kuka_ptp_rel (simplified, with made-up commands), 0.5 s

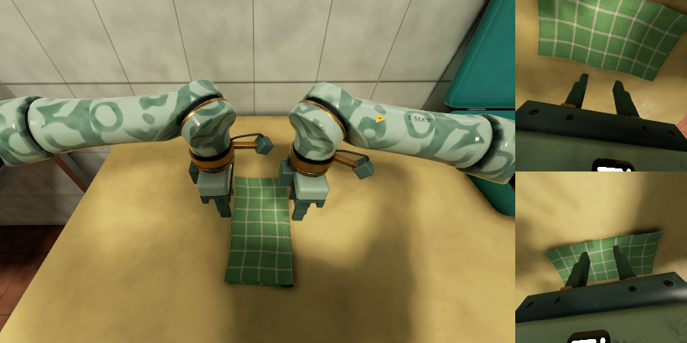R joints 92 29 -83 111 -134 113 133, 456 -78 865, -1 5 -100, -100 -2 1, 40. L joints 99 27 -90 108 -127 104 139, 464 64 866, 0 -6 -100, -100 0 0, 43. Torso joints 224. Base. Head 0 48. Camera 196 0 1255, 67 0 -74, 0 -100 0

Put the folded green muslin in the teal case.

R: PTP_REL {A1 -4.66, A2 -1.36, A3 -1.70, A4 -1.88, A5 -3.22, A6 -4.00, A7 1.53}
L: PTP_REL {A1 -2.66, A2 -1.79, A3 -0.78, A4 -1.04, A5 -1.91, A6 -1.96, A7 1.89}
L: GRIP(51.9)
